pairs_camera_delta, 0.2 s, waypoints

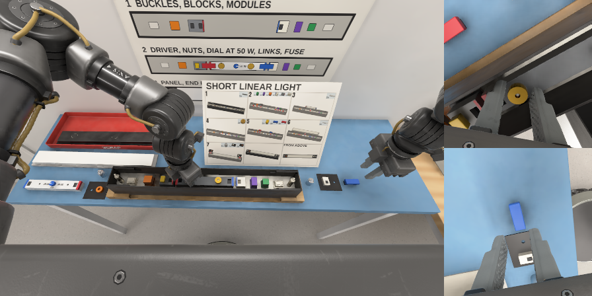R 453 70 603, 0 54 84, -2 84 -54, 27. L -110 98 619, 0 54 84, 70 60 -38, 28. Base. Head 0 57. Camera 1498, 0 -54 -84

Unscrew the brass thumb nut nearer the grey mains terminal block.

R: position x=+0 y=+0 z=+0 | L: position x=+0 y=+0 z=+0 rotation rx=+0.0 ry=+15.4 rz=+24.1 | base forward=+0 left=+0 turn_left=+0.0
